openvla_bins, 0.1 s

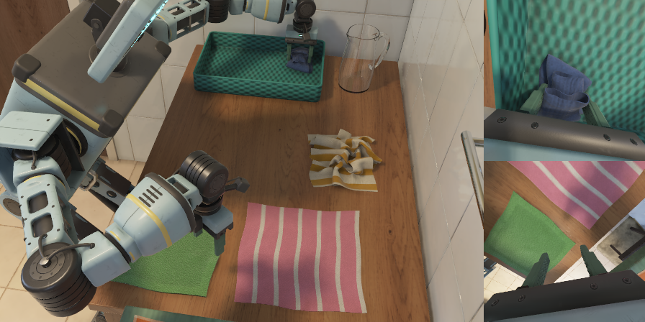R -73 173 1071, -1 71 70, 70 50 -51, 60. L 212 -380 1808, 0 72 69, -99 -11 12, 65. Base. Camera 1021, 0 -72 -70

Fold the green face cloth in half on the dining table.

128 128 128 128 128 128 139 128 128 128 128 128 128 174 128 128 128
